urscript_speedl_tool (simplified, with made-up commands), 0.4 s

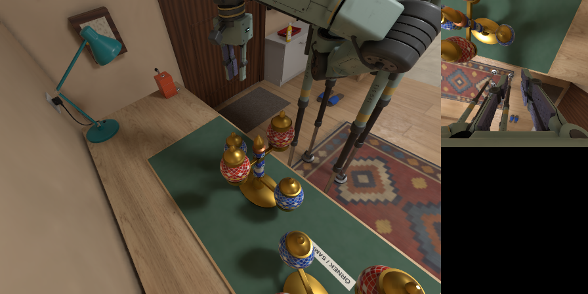R 5 309 554, 0 100 0, -79 0 61, 25. Base. Camera 664, -11 75 65, 99 14 0

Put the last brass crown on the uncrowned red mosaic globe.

speedl(in_tool([-0.001, 0.001, -0.001, 0.00, 0.00, 0.00]), a=5)
rq_move(201)
set_base([0.000, 0.000, 0.000])
